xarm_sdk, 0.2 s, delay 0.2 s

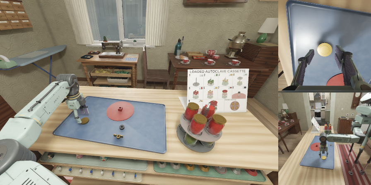R 694 392 52, -1 0 -100, 100 4 -1, 63. Base. Camera 244 7 559, 82 6 -57, 7 -100 0
arm.set_servo_cartesian([694.3, 391.7, 52.0, -179.6, 0.3, 92.2])
arm.set_gripper_position(448)
base.move(0.0, 0.0, 0.0)

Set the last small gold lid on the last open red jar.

arm.set_servo_cartesian([694.9, 391.8, 45.9, -179.8, -0.1, 92.3])
base.move(0.2, -0.2, 0.0)
